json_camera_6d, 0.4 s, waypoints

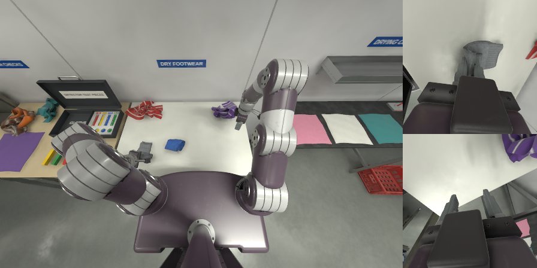R 227 -63 816, 0 49 87, 35 -82 46, 60. L -382 144 843, -6 3 100, 22 -97 4, 16. Base. Head 0 60. Camera 1689, 0 -50 -87
{"right": {"position": [0.227, -0.063, 0.816], "rotation": [-0.938, -0.301, 0.171, 0.346, -0.818, 0.459], "gripper": 0.060}, "left": {"position": [-0.382, 0.144, 0.843], "rotation": [-0.974, -0.221, -0.049, 0.219, -0.975, 0.044], "gripper": 0.016}, "base": [0.000, 0.000, 0.000], "head": [0.000, 1.048]}

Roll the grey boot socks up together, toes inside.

{"right": {"position": [0.227, -0.063, 0.816], "rotation": [-0.938, -0.302, 0.170, 0.346, -0.818, 0.460], "gripper": 0.060}, "left": {"position": [-0.382, 0.155, 0.828], "rotation": [-0.972, -0.227, -0.065, 0.217, -0.967, 0.131], "gripper": 0.009}, "base": [0.000, 0.000, 0.000], "head": [0.000, 1.048]}
